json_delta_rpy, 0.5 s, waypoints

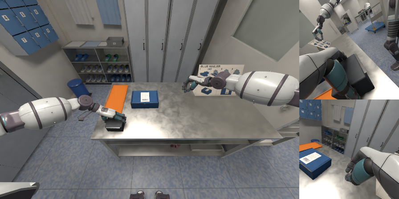R 713 -278 1004, 7 37 -93, 95 25 17, 3, tips 21 46 153, 30 70 154, 6 70 154. L 514 263 851, 0 -19 -98, 2 98 -19, 119, tips 21 11 152, 30 -133 151, 6 -127 154. Base. Head 0 48. Camera 127 3 1533, 67 0 -74, 0 -100 0

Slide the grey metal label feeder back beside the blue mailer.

{"right": {"position": {"x": -0.2, "y": -2.2, "z": -1.0}, "rotation": {"roll": 0.2, "pitch": 0.0, "yaw": 0.0}, "thumb": {"thumb_x": -0.1, "thumb_y": -0.1, "thumb_z": -0.1}, "middle": {"middle_x": -0.1, "middle_y": 0.4, "middle_z": 0.3}}, "left": {"position": {"x": 12.6, "y": -94.5, "z": 4.2}, "rotation": {"roll": 0.8, "pitch": -0.2, "yaw": -2.6}, "grip": 0.89, "thumb": {"thumb_x": 1.0, "thumb_y": -38.6, "thumb_z": 3.9}, "index": {"index_x": -0.8, "index_y": 24.0, "index_z": 5.5}, "middle": {"middle_x": 0.0, "middle_y": 9.4, "middle_z": 0.1}}, "base": {"forward": 0.1, "left": -0.4, "turn_left": 0.0}, "head": {"pan": 0.1, "tilt": 0.0}}
